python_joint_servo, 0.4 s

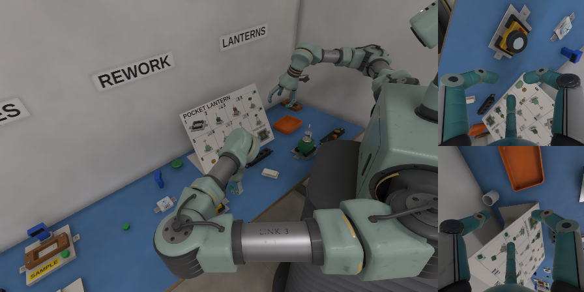R joints 60 84 -50 119 -136 102 75, 437 -471 199, 37 -9 -93, -25 95 -19, 80, tips 0 -48 146, 42 24 147, -41 24 146. L joints 84 29 -88 123 -151 103 103, 480 54 136, 39 -14 -91, 71 67 20, 46, tips 0 31 132, 26 -15 133, -27 -15 132. Torso joints 361. Base. Camera 199 494 717, 42 -66 -63, -88 -46 -10
right.servo_j([1.047, 1.464, -0.879, 2.075, -2.378, 1.785, 1.311])
right.gripper.move(0.080)
right.move_thumb(0.000, -0.048, 0.146)
right.move_index(0.042, 0.024, 0.147)
right.move_middle(-0.041, 0.024, 0.146)
left.servo_j([1.458, 0.506, -1.544, 2.143, -2.641, 1.790, 1.802])
left.gripper.move(0.046)
left.move_thumb(0.000, 0.031, 0.132)
left.move_index(0.026, -0.015, 0.133)
left.move_middle(-0.027, -0.015, 0.132)
torso.move(0.361)
base.move(0.000, 0.000, 0.000)

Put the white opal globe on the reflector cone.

right.servo_j([1.020, 1.398, -0.855, 1.650, -2.212, 1.714, 1.280])
left.servo_j([1.457, 0.506, -1.544, 2.142, -2.641, 1.789, 1.801])
left.move_index(0.027, -0.015, 0.133)
